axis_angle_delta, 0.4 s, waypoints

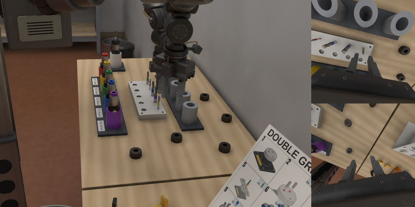R 380 -362 261, 0 0 -100, 49 -87 0, 43. L 494 -40 120, 0 0 -100, -20 -98 0, 28. Base. Camera -64 -1193 738, 38 80 -47, 92 -40 6

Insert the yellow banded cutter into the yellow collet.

right position: -0.1 0.0 0.0
left position: -0.1 -0.2 -4.1; rotation: 0.21 -0.97 0.09 0.2
base: 0.0 0.0 0.0
